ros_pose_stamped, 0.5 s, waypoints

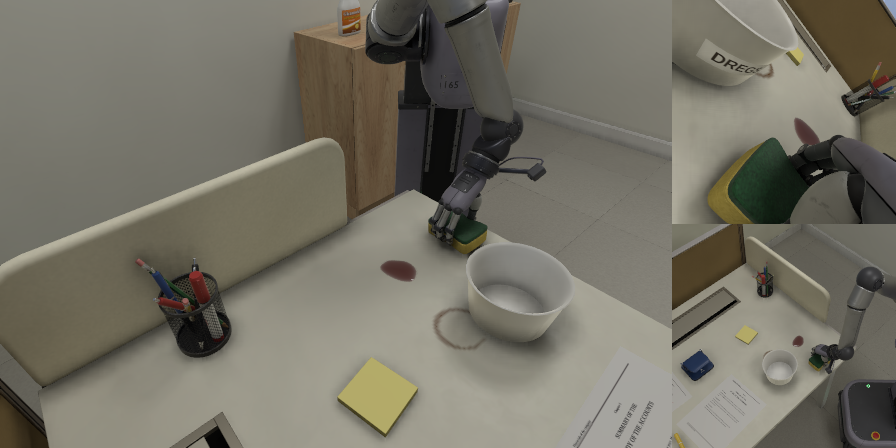R 421 -19 770, 0 -1 -100, 70 -71 1, 46, tips 13 9 105, 18 67 105, 3 68 105, -10 68 102. Camera 1034 -151 1262, -78 -13 -61, -12 99 -5
pose: {position: {x: 0.4209, y: -0.0190, z: 0.7697}, orientation: {x: 0.925, y: 0.379, z: 0.000, w: 0.003}}
gripper: {position: 0.0464}
thumb: {thumb_x: 0.0132, thumb_y: 0.0085, thumb_z: 0.1047}
index: {index_x: 0.0177, index_y: 0.0669, index_z: 0.1054}
middle: {middle_x: 0.0033, middle_y: 0.0681, middle_z: 0.1049}
ring: {ring_x: -0.0103, ring_y: 0.0676, ring_z: 0.1022}

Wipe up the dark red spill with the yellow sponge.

pose: {position: {x: 0.4451, y: -0.0621, z: 0.7940}, orientation: {x: 0.903, y: 0.429, z: 0.001, w: 0.002}}
gripper: {position: 0.0163}
thumb: {thumb_x: 0.0138, thumb_y: 0.0288, thumb_z: 0.1015}
index: {index_x: 0.0171, index_y: 0.0534, index_z: 0.1030}
middle: {middle_x: 0.0033, middle_y: 0.0578, middle_z: 0.1037}
ring: {ring_x: -0.0104, ring_y: 0.0577, ring_z: 0.1024}
